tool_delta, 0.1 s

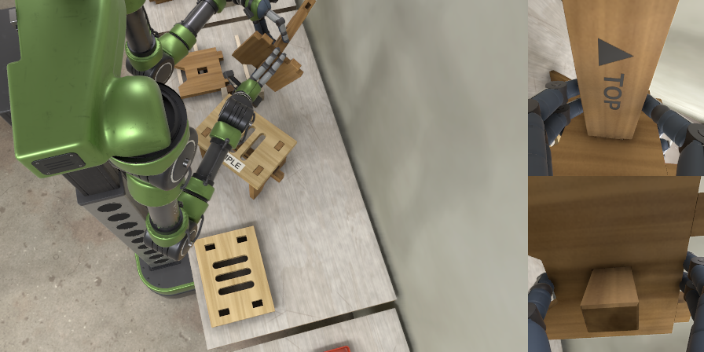R 24 1186 801, 51 3 86, 41 -89 -22, 124, tips 0 -73 146, 12 69 147, -12 69 147. L 58 1184 873, 57 48 -67, 43 -87 -26, 51, tips 0 31 144, 12 -37 146, -12 -37 147. Base. Camera 1535, 1 93 36, 100 -1 0

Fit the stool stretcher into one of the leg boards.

R501502499500500500485t500536506i500470504m500470504 L494500502500499500485t500472490i500524495m500529493 B500500500
